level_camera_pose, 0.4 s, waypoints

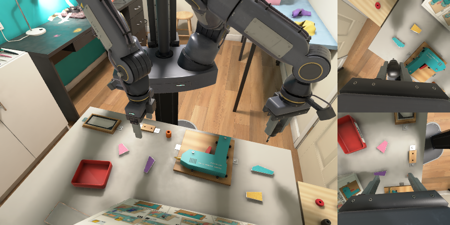R -95 483 437, 0 100 0, 30 0 95, 80. L 313 456 386, -2 100 -1, -96 -2 -27, 31. Base. Camera 616, -2 70 72, 100 2 0
R476621359500600500530500595080 L578614346498600499404498473031 B500500500

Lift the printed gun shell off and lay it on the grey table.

R501626349500600500530500595080 L587613342499600499404498473000
